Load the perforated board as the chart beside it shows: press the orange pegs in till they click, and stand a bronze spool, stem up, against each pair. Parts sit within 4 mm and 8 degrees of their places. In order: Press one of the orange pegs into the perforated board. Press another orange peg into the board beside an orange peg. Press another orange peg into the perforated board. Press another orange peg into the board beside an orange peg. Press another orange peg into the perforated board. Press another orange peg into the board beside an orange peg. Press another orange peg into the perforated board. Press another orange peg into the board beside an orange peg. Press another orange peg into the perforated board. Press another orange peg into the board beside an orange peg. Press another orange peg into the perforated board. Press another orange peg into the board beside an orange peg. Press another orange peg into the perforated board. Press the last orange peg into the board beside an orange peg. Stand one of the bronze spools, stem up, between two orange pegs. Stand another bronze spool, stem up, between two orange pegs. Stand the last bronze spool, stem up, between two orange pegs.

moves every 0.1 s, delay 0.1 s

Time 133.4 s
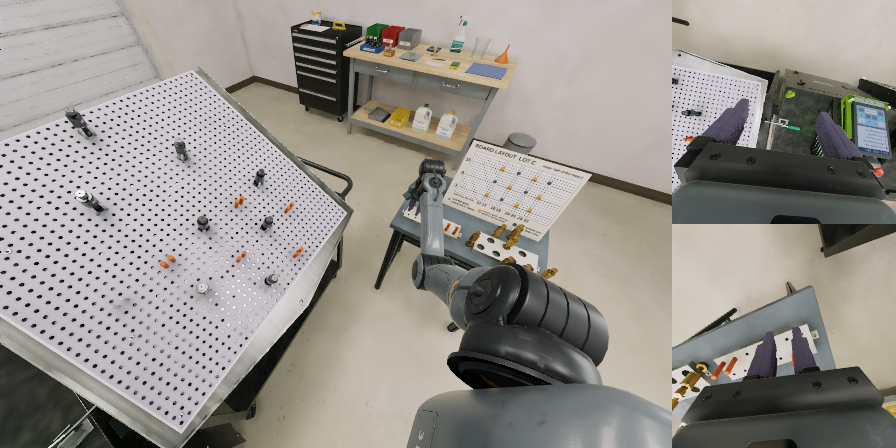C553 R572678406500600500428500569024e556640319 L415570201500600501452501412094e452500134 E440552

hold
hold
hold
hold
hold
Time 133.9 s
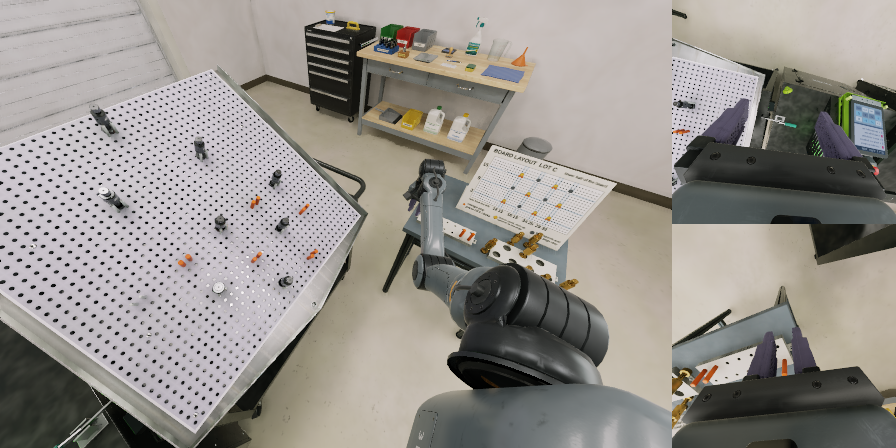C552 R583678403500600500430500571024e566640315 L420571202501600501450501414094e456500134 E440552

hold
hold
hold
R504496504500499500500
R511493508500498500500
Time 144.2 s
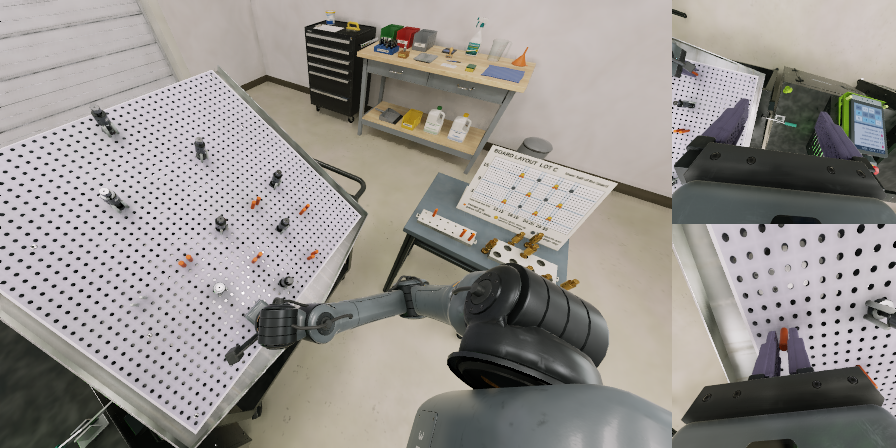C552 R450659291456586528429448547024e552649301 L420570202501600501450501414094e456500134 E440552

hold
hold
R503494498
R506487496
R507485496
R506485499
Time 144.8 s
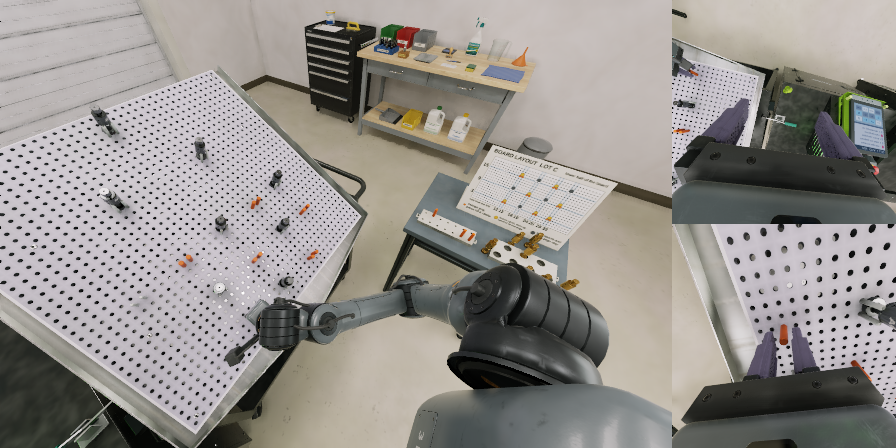C552 R452654289456585528429448547024e552648302 L420570202501600501450501414094e456500134 E440552

R505481507500501502500
R505476517500502504500
R506470529501502505500
R508465538502503505500
R511466546504505504500e502500500
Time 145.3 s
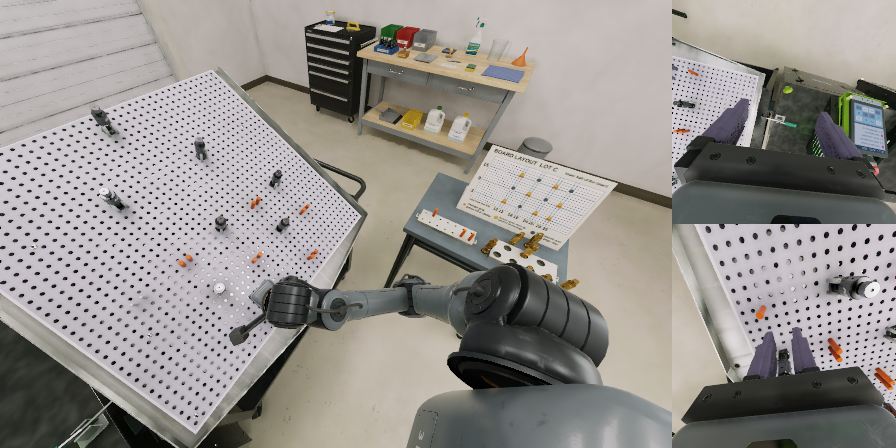C552 R455640301451582531434443549024e553649301 L420570202501600501450501414094e456500134 E440552

R514468553505505503500e502499502
R516473557506505501500e501498505
R518478560506506500500
R521484561506506498500
R523489561506506496500
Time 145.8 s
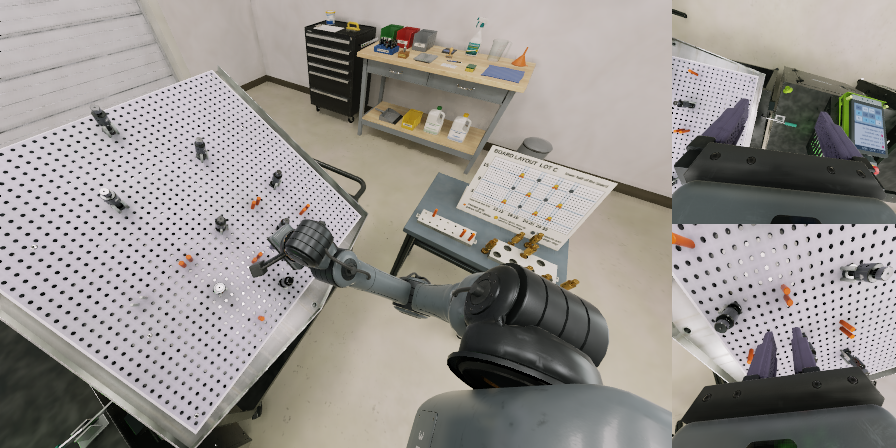C552 R465626332454578543440437549024e553648302 L420571202501600501450501414094e456501134 E440552

R526494560505506494500
R529498560504506493500
R532502558502506492500
R534505556501506491500
R537508554501505490500
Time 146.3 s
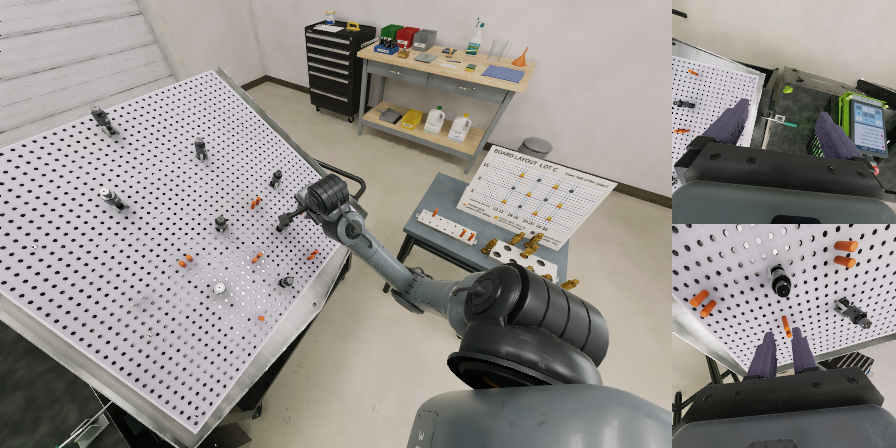C552 R481626364469580551437443553024e553646306 L420571202501600501450501414094e456501134 E440552

R540510552500505490500
R542512549498504490500
R544514547497504490500
R547516543496503490500
R550518540495503491500
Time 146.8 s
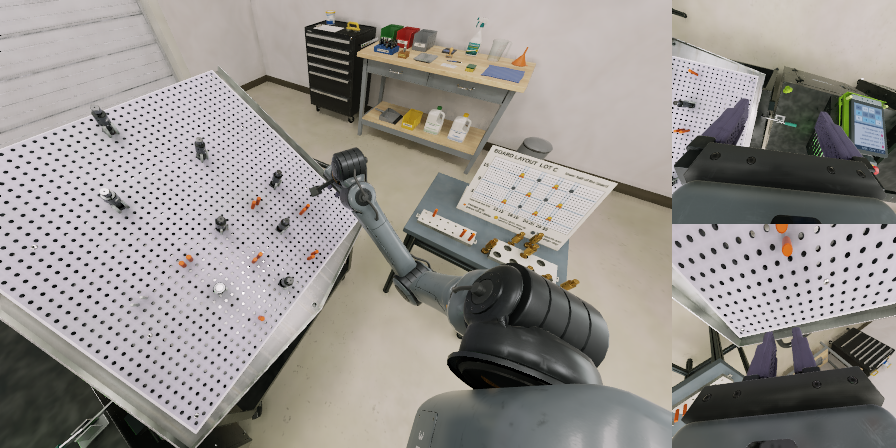C552 R505633390488587548432457559024e555644311 L420571202501600501450501414094e456501134 E440552

R551519536494502491500
R552520533494502491500
R554521530493502492500
R556522526492501493500
R557522522491500494500
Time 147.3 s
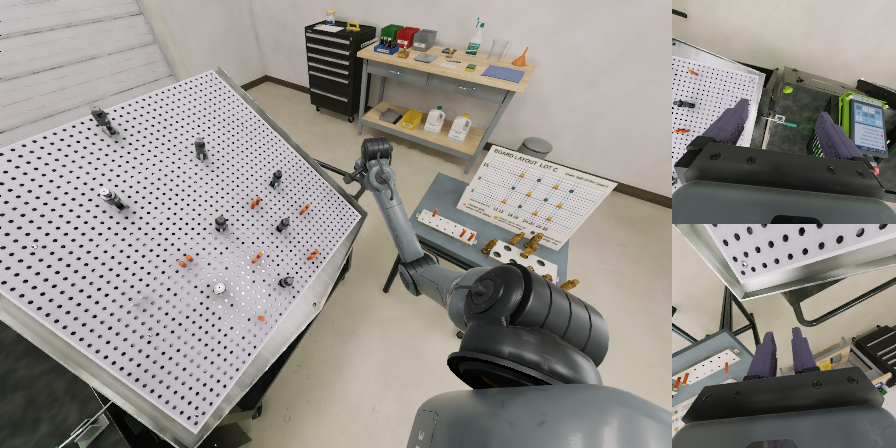C552 R534644408502593536429476566024e559641316 L420571202501600501450501414094e456501134 E440552

R558522518491500495500
R558522514491499496500
R559523511491498496500
R559523508491498497500
R560522505490498498500
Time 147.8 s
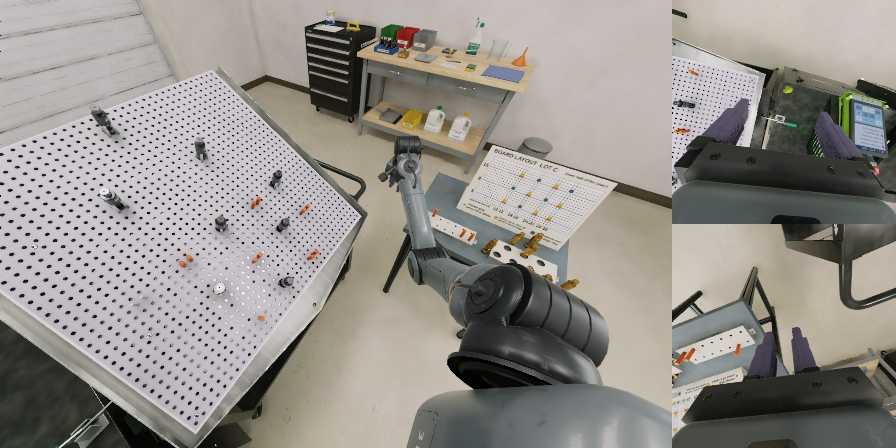C552 R566657415508598519426493567024e565637321 L420571202501600501450501414094e456501134 E440552

R560522502490497500500
R560522500491496501500
R558521497493496502500
R556521495494495503500
R549521495495495503500
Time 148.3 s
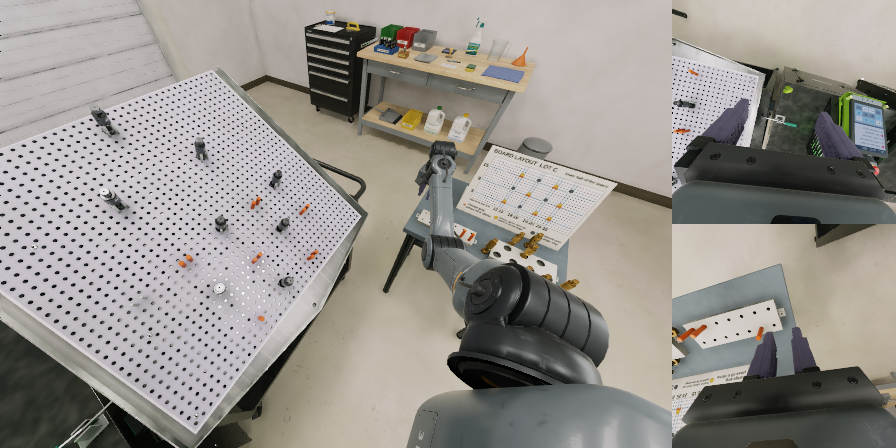C552 R599669414503600503421501561024e575630326 L420571202501600501450501414094e456501134 E440552

R541521497497496503500
R528522498498497502500
R516523499499498501500
R506519499
R502513499
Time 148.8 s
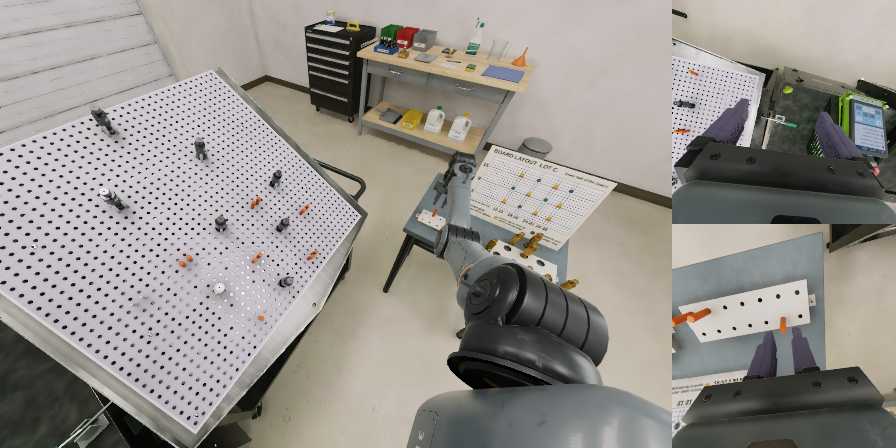C552 R612681413499600500418500557024e581625329 L420571202501600501450501414094e456501134 E440552

hold
hold
R500500501
hold
hold
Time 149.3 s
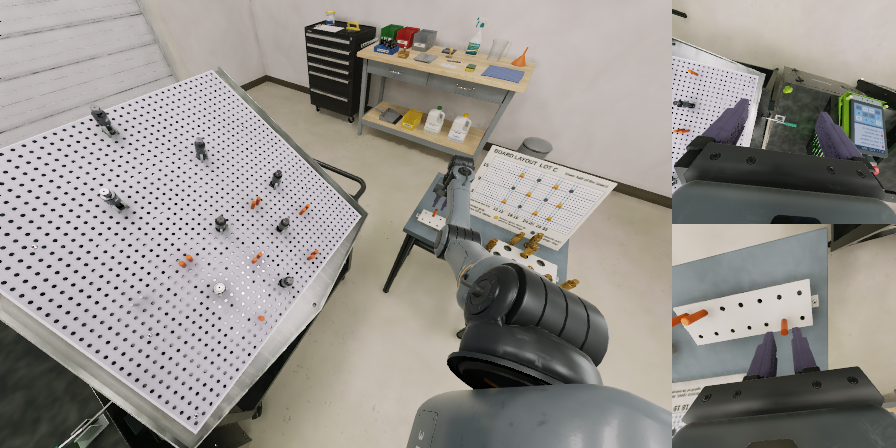C552 R612682413500600500418500557024e581625329 L420571202501600501450501414094e456500134 E440552

hold
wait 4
R500508500
R500516500
R500519500
R500518500500500500476
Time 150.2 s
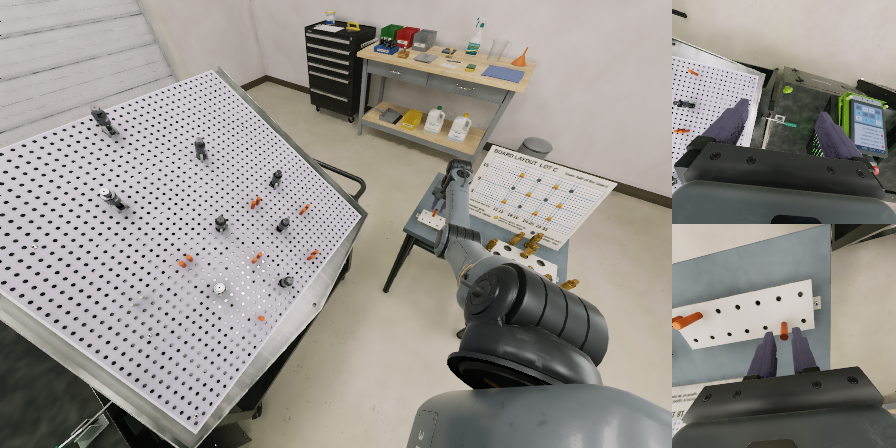C552 R612688413500600500418500557024e581625329 L420571202501600501450501414094e456500134 E440552

R500513500
R500507500
hold
hold
hold
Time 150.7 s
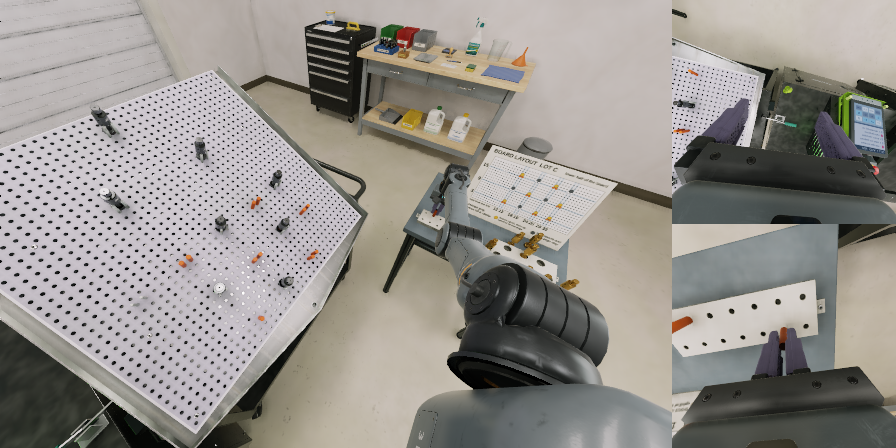C552 R612692413500600500418500557011e581624329 L420571202501600501450501414094e456500134 E440552

hold
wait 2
R500493500
R499485500
R495478501501500500500
R489474502
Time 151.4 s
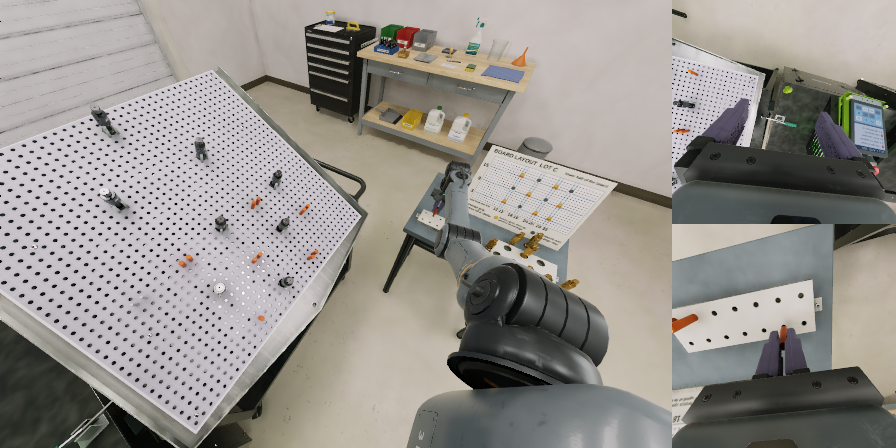C552 R612686414500600501418500557010e580626328 L420571202501600501450501414094e456500134 E440552

R475470504502502499500
R462467507504503499500
R452468508505503499500
R448470507506503499500
R445470505507503500500
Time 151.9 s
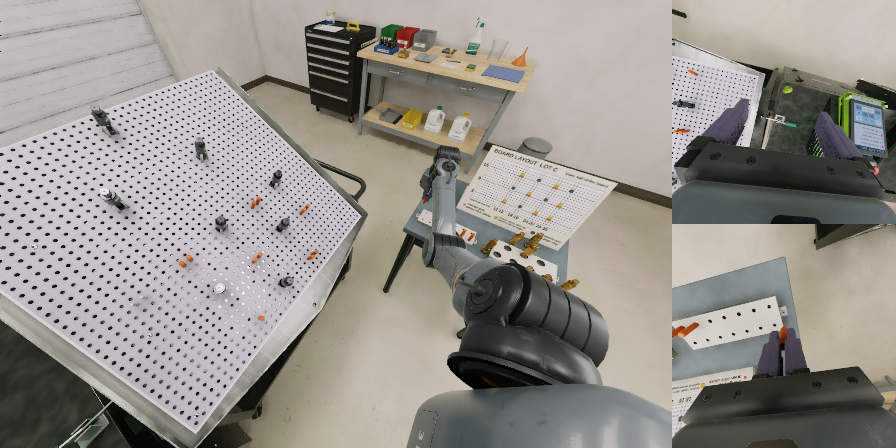C552 R591668417503600509421497561010e571632325 L420571202501600500450501414094e456500134 E440552

R444472503508502501500
R443473502508502502500
R443474499507502502500
R443474497507501503500
R443474494508501503500
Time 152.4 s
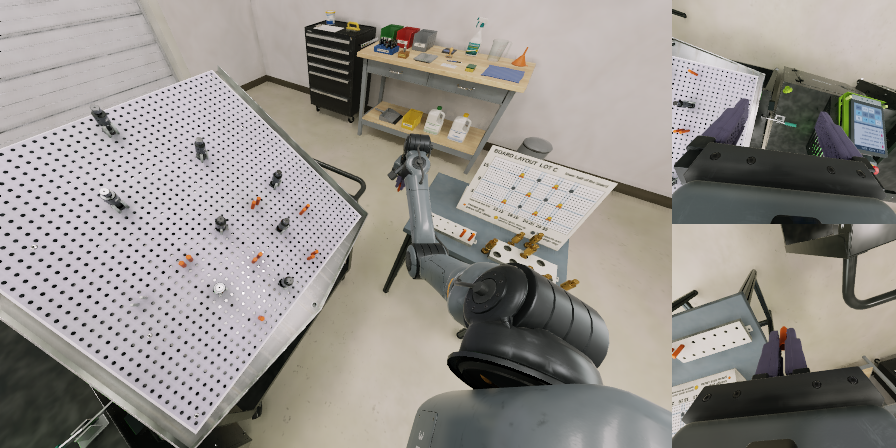C552 R559653417500597524423485563010e560637321 L420571202501600501450501414094e456500134 E440552

R443475491508501504500e480506492
R443476488507500505500
R443476486507500505500
R444476483507500505500
R445477479506499506500
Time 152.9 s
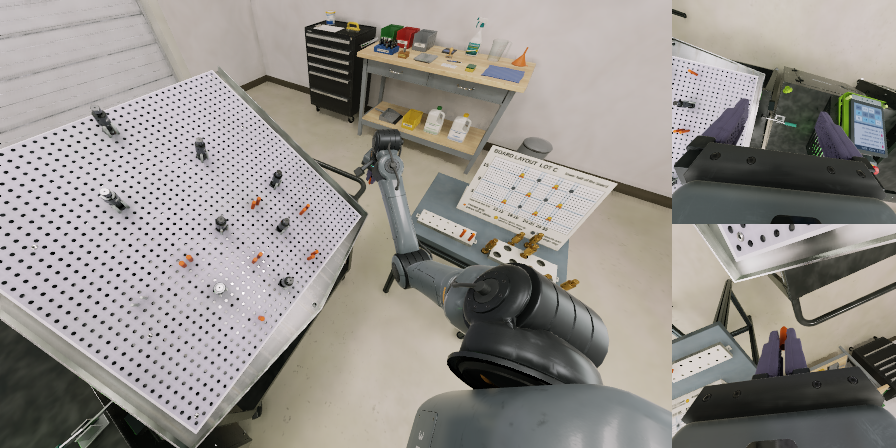C552 R528639410493592537426470560010e551639317 L420571202501600501450501414094e456501134 E440552

R445478477506499507500
R446479474506498507500
R448480471505498507500
R449482468504498507500
R450483466503498508500
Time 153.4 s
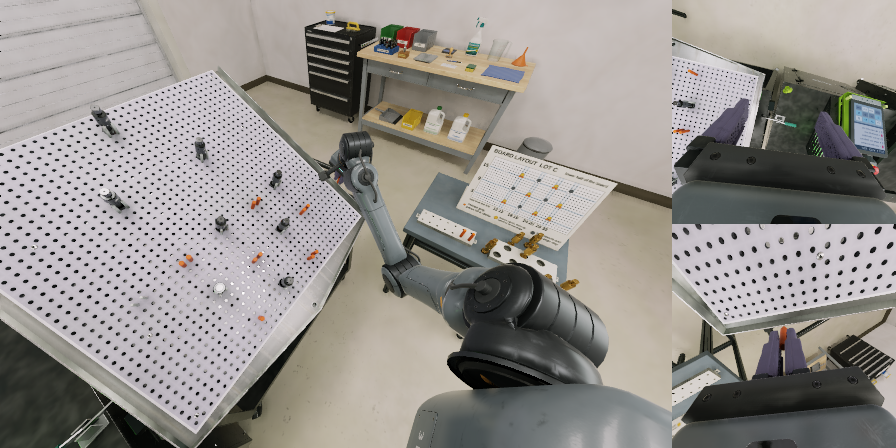C552 R498628394480586546429455554010e545641313 L420571202501600501450501414094e456500134 E440552

R452484462503497508500
R454485459503497508500
R456487456502497509500
R457489454501496509500
R460491451500496508500
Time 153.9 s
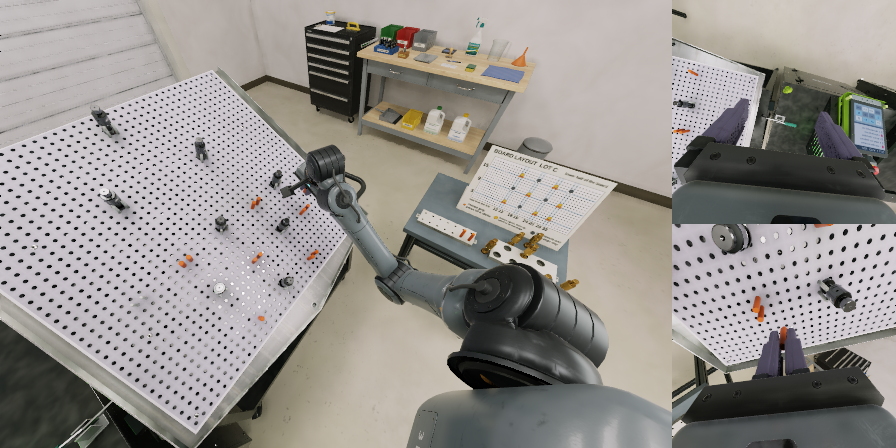C552 R473620371465580549435442548010e541643309 L420571202501600501450501414094e456500134 E440552

R463493449499496507500e491504490
R466497447498496507500
R468500444498495506500
R472503443497495505500
R476506442496495505500
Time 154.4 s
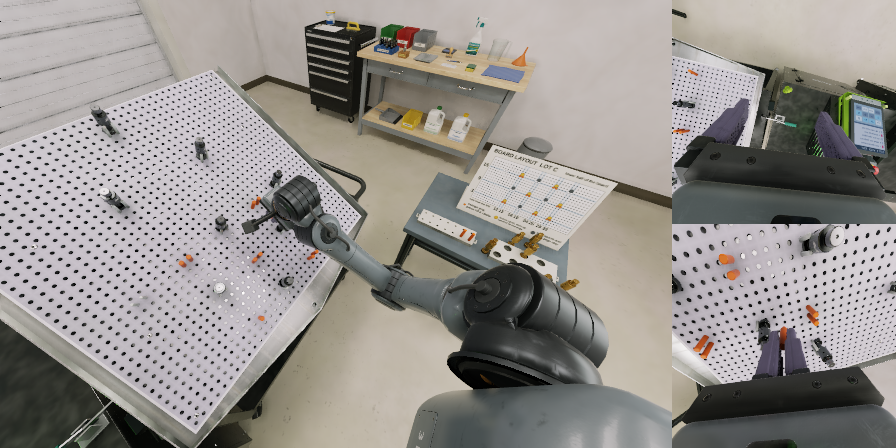C552 R454618341452576544438435545010e539644305 L420570202501600501450501414094e456500134 E440552

R480511441495496504500
R484516440495496502500
R489521441495496500500
R493526442495496499500
R498531445495496497500
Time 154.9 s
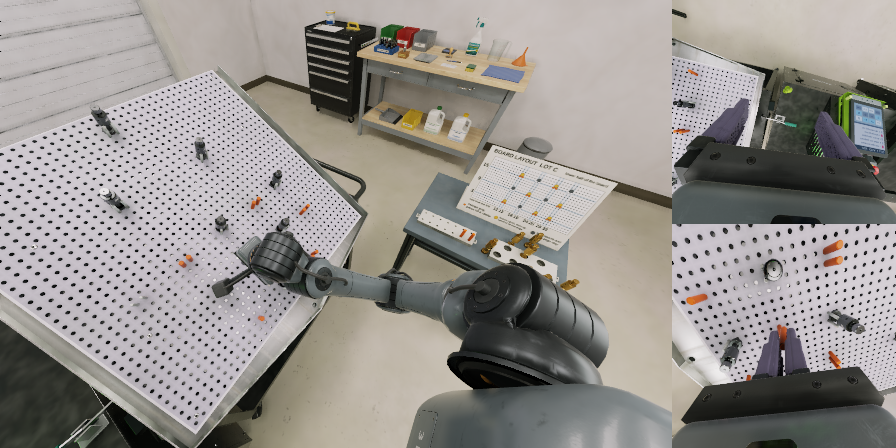C552 R446627308447578533437437546010e541646303 L420570202501600501450501414094e456500134 E440552

R503535449496497495500
R507536457497498494500
R509534467498499494500
R510530476499500494500
R508525484499500495500
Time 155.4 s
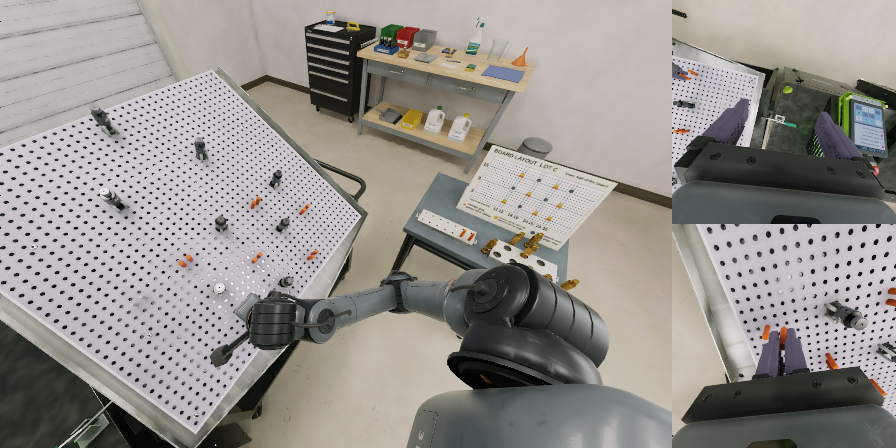C552 R450647285454584528430446547010e545646304 L420570202501600501450501414094e456500134 E440552

R504520493500500496500
R500516498
R496512502
R496510503
R498505502
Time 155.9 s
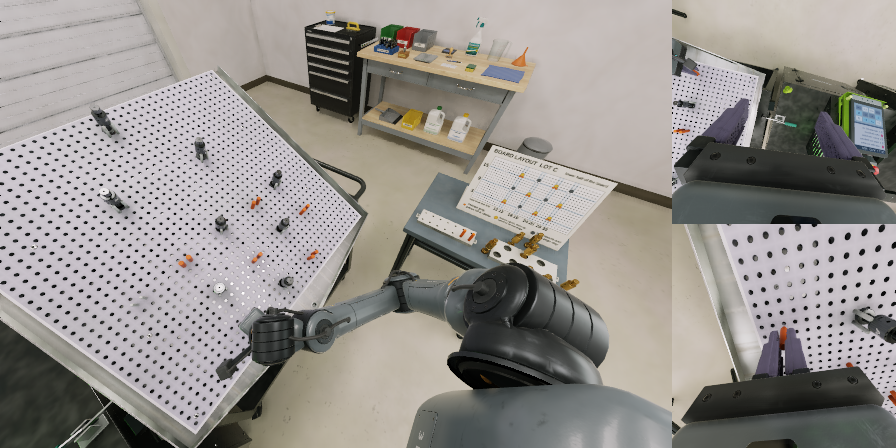C552 R450654285457586528429448547010e547647304 L420570202501600501450501414094e456500134 E440552

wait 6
R499500500
hold
R500500500
hold
hold
hold
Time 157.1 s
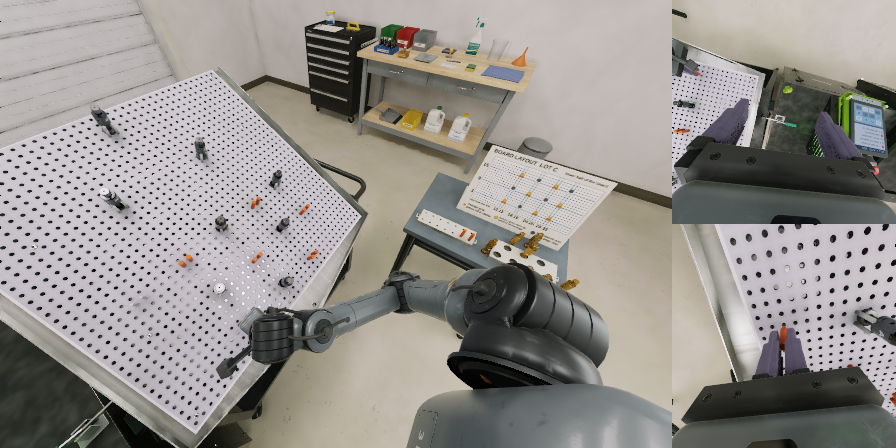C552 R450654285457585528429448547010e547647304 L420570202501600501450501414094e456500134 E440552

R498504501
R496509503
R496510503
R496509503
R496509503
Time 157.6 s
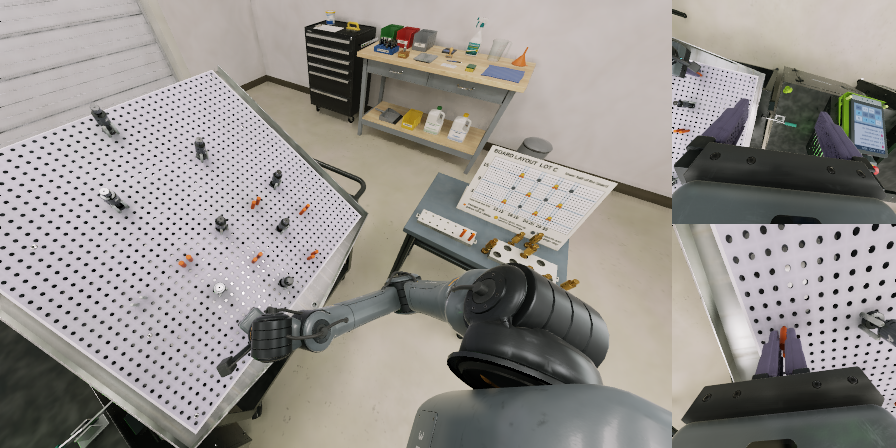C552 R448658286456585528429448547010e548647304 L420570202501600501450501414094e456500134 E440552

R496509503
R497506502
R500501500
R500500500
hold
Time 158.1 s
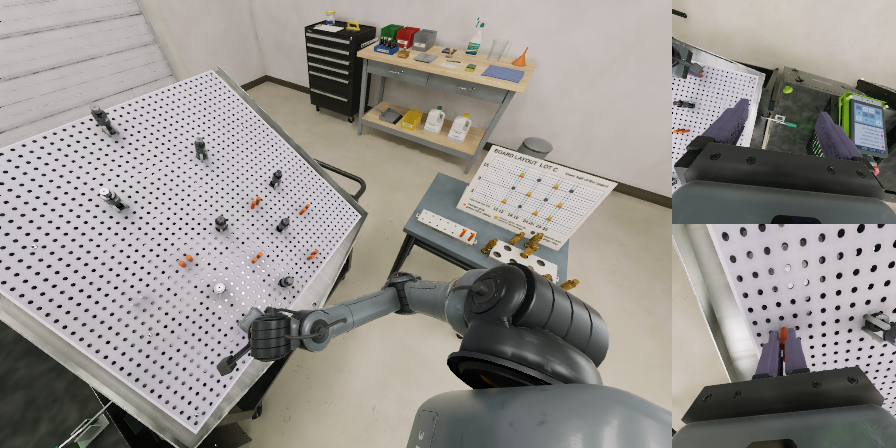C552 R447659286456585528429448547010e548647304 L420571202501600501450501414094e456501134 E440552

hold
R500500500500500500514
hold
hold
hold
hold
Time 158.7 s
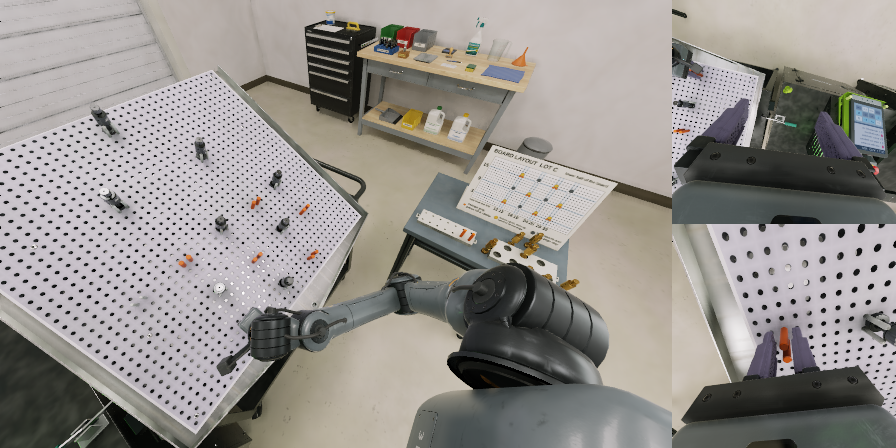C552 R447659286457585528429448547024e548647303 L420570202501600501450501414094e456500134 E440552

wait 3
R503493498
R506487496
R506485496
R505485499
R501480506500500501500
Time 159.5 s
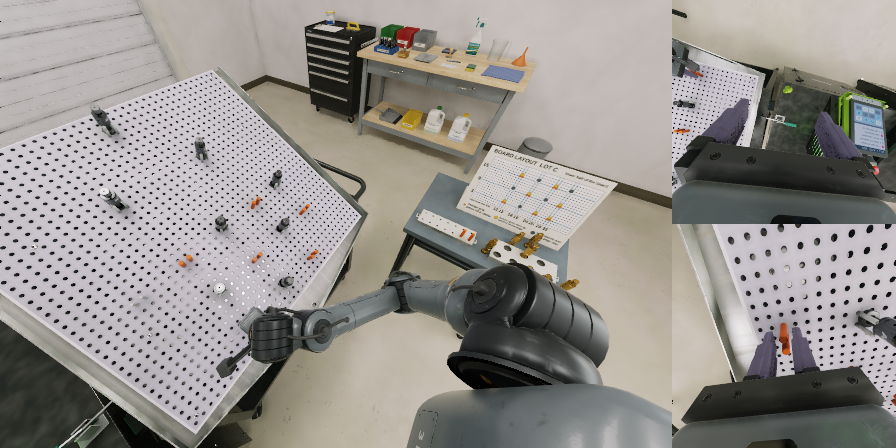C552 R449653285456585528429448547024e546647304 L420570202501600501450501414094e456500134 E440552

R497475516500500503500
R498472531501501503500
R502473544502502502500
R510478554503503500500
R518485559504504498500
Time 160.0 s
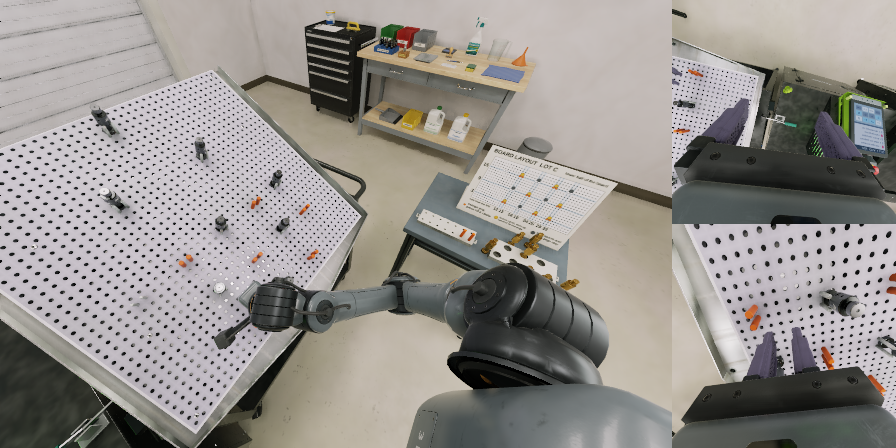C552 R451639304454583531432444547024e546647303 L420570202501600501450501414094e456500134 E440552

R525492561504505496500e514501501
R530497560504505495500
R535502557505505494500
R539506555505506493500
R543508552504505492500
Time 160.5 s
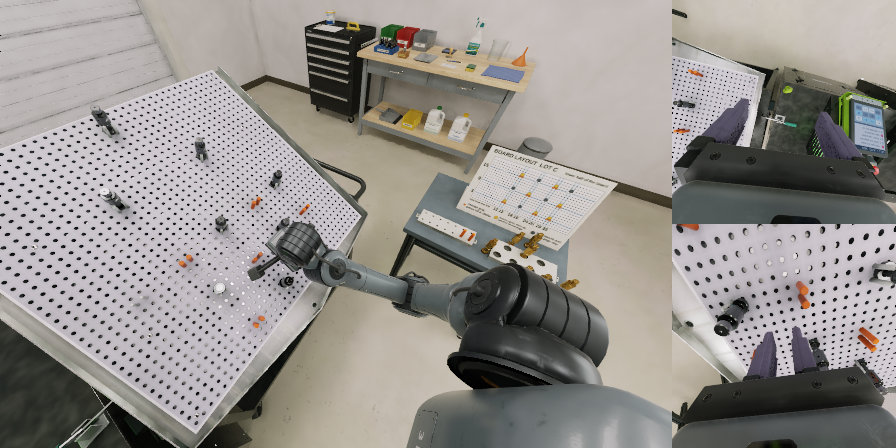C552 R466637333464584540431447549024e556648303 L420571202501600501450501414094e456501134 E440552

R546510549504505490500
R550512545504504489500
R553513543503504489500
R555516538502504489500
R556517533501503488500
